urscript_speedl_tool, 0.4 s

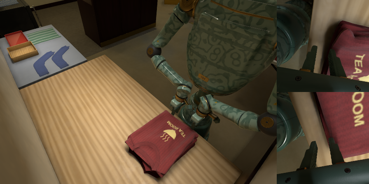R 242 866 631, -11 99 -9, -78 -14 -61, 26. L 343 863 525, -9 99 -8, -78 -12 -61, 26. Base. Camera 949, 0 73 68, 100 0 0

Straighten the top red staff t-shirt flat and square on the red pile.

speedl(in_tool([-0.001, 0.002, -0.024, 0.06, -0.01, 0.00]), a=5) # right
rq_move(194) # right
speedl(in_tool([0.001, 0.002, -0.026, 0.05, -0.01, 0.00]), a=5) # left
rq_move(194) # left
set_base([0.000, 0.000, 0.000])
